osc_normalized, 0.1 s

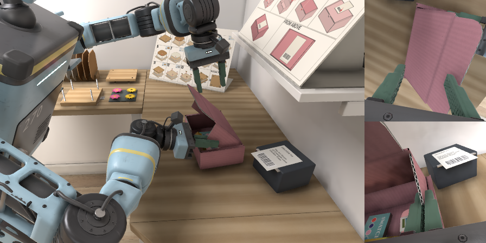R 593 -30 87, 96 16 -21, 15 -99 -4, 2. L 585 63 227, 20 4 -98, -96 -20 -20, 60. Base. Camera 489 -612 517, 2 85 -53, 100 -1 2

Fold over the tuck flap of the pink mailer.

[0.000, 0.000, 0.000, 0.000, 0.000, 0.000, 1.00, 0.003, -0.003, -0.006, 0.000, 0.000, 0.000, -0.09, 0.000, 0.000, 0.000]
